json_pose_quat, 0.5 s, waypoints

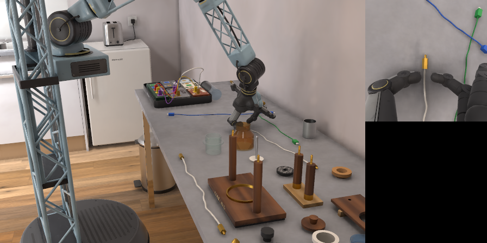R 664 -342 16, 18 39 -90, 98 0 20, 20, tips 0 -23 158, 30 123 159, 0 20 160, -30 123 159. Base. Camera -250 -1659 599, 41 85 -33, 90 -44 -3
{"arm": {"position": [0.664, -0.342, 0.016], "rotation": [0.070, -0.676, -0.703, -0.209], "gripper": 0.020, "thumb": [0.000, -0.023, 0.158], "index": [0.030, 0.123, 0.159], "middle": [0.000, 0.020, 0.160], "ring": [-0.030, 0.123, 0.159]}, "base": [0.000, 0.000, 0.000]}

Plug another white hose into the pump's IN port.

{"arm": {"position": [0.664, -0.341, 0.058], "rotation": [0.100, -0.650, -0.721, -0.218], "index": [0.030, 0.125, 0.157], "middle": [0.000, 0.021, 0.160], "ring": [-0.030, 0.125, 0.156]}}
